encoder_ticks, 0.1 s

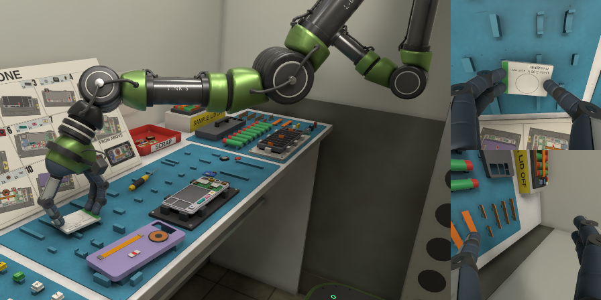R joints 0 -8 130 0 -112 0, 502 -219 178, 76 0 -64, 64 0 76, 126, tips 0 -75 146, 12 74 147, -12 74 147. L joints 43 29 62 -28 -61 -132, 494 674 34, 1 0 -100, 10 99 0, 52, tips 0 34 145, 12 -35 147, -12 -35 147. Torso joints 685. Base. Camera -71 1110 425, 47 -81 -35, -86 -52 6
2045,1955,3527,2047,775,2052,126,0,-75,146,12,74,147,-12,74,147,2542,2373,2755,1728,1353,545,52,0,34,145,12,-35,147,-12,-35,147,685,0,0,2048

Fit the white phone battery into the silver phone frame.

2046,1954,3527,2047,776,2052,126,0,-76,146,12,74,147,-12,74,147,2542,2369,2820,1742,1299,515,37,0,19,142,12,-24,145,-12,-24,145,685,0,0,2048
